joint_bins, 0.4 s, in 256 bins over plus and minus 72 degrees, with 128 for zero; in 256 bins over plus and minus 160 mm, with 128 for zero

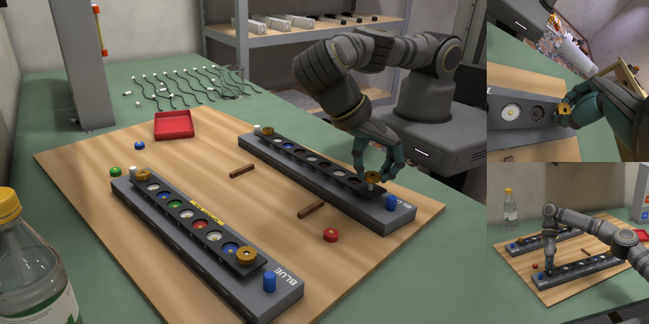R joints 0 79 84 40 -43 107 -105, 475 248 85, 0 0 -100, -88 47 0, 21, tips 12 21 105, 18 55 105, 4 56 105. Torso joints 461. Base. Camera 912 653 411, -38 -80 -47, -90 44 -3

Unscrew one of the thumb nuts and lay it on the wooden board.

140 126 129 136 132 112 152 19 128 128 128 128 128 128 128 128 128 128 128 128 128
